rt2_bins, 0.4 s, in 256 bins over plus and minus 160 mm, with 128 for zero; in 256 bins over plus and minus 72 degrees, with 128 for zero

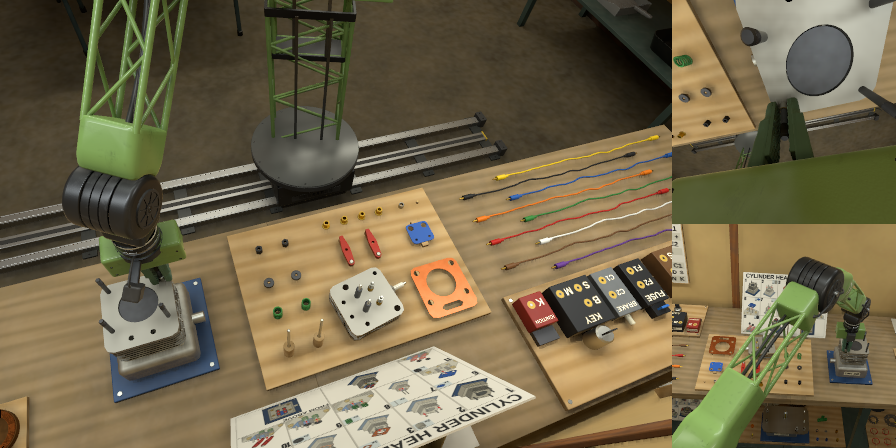R 1014 -272 149, 0 0 -100, 31 -95 0, 11. Base. Camera 1339 -40 864, -53 9 -85, 4 100 9

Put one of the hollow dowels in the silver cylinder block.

0 128 128 129 128 128 128 190 128 128 128
